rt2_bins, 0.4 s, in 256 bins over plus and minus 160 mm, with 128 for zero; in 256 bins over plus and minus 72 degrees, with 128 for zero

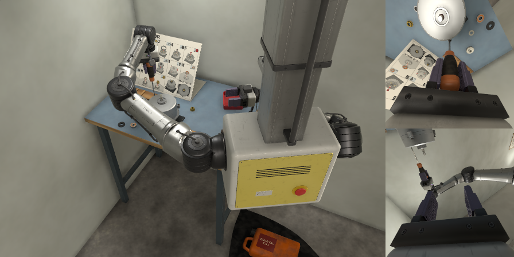R 452 63 1008, -3 100 0, -100 -3 0, 56. L 628 402 1068, 0 0 -100, -3 100 0, 29. Base. Camera -668 272 1922, 72 -3 -69, -8 -100 -4

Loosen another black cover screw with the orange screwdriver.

0 128 128 128 128 128 128 104 129 126 128 128 128 216 193 128 128 128
